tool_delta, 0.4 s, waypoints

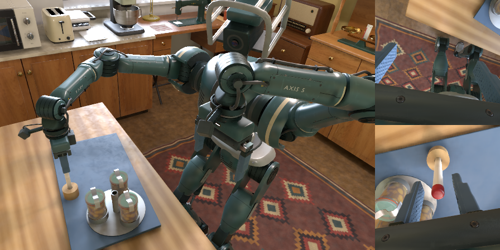R -339 663 674, 1 100 -1, -47 1 88, 41. L 100 433 480, 0 100 0, -68 0 73, 110. Base. Camera 818, 4 58 81, 100 -7 0

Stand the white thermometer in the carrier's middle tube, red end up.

R500500500500500500468 B500500500
